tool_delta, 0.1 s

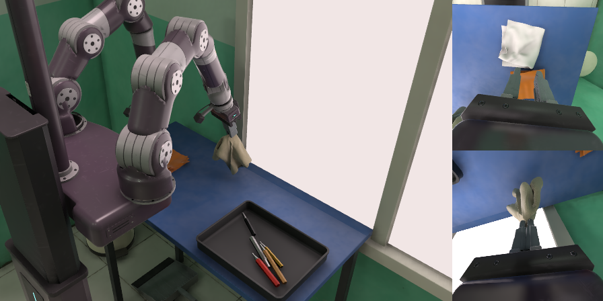R 30 847 1312, 24 94 25, -65 -3 76, 4. L -255 910 1338, -12 99 -12, -60 2 80, 30. Base. Camera 1041, 1 58 82, 100 -1 0

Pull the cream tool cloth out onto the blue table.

R501500521499502500496 L500500500 B500500500
